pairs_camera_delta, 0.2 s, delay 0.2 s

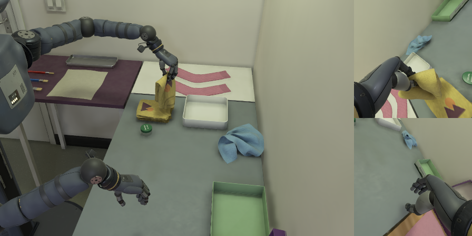R -150 266 1126, -1 80 60, 88 -28 39, 40, tips 15 19 125, 21 74 125, 4 74 125, -13 75 122, -28 77 109. L -41 -185 1602, -1 80 60, -91 -25 32, 1, tips 11 -36 125, 22 -50 125, 5 -53 127, -13 -47 122, -27 -48 110. Base. Camera 1042, 1 -80 -60

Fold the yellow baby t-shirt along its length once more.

R: position x=+0 y=+0 z=+0 grip=+1 thumb thumb_x=+0 thumb_y=+0 thumb_z=+0 middle middle_x=+0 middle_y=+0 middle_z=+0 little little_x=+0 little_y=+0 little_z=+0 | L: position x=+13 y=-2 z=+7 rotation rx=+0.5 ry=-8.4 rz=-6.2 grip=-1 thumb thumb_x=+7 thumb_y=-29 thumb_z=-11 index index_x=-2 index_y=+14 index_z=-6 middle middle_x=+0 middle_y=+9 middle_z=-5 ring ring_x=+0 ring_y=+0 ring_z=+0 little little_x=+0 little_y=+0 little_z=+0 | base forward=+0 left=+0 turn_left=+0.0
